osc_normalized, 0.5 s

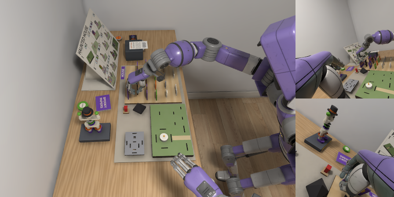R 712 -176 108, 4 1 -100, 100 7 4, 6, tips 16 38 122, 23 58 124, 6 59 124, -10 41 64. L 498 248 230, 12 -56 -82, -70 53 -47, 96, tips 15 12 123, 21 -106 124, 4 -106 125, -13 -107 122. Base. Camera 629 485 887, 2 -62 -78, -100 -4 0

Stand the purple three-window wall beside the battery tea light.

[0.262, -0.385, -0.066, 0.005, -0.022, -0.011, 0.71, -0.002, -0.030, 0.008, 0.004, 0.018, 0.008, 0.000, 0.022, 0.008, 0.000, 0.000, 0.009, 0.000, 0.000, 0.000, 0.000, 0.000, 0.000, -1.00, 0.000, 0.000, 0.000, 0.000, 0.000, 0.000, 0.000, 0.000, 0.000, 0.000, 0.000, 0.000, 0.000, 0.000, 0.000]
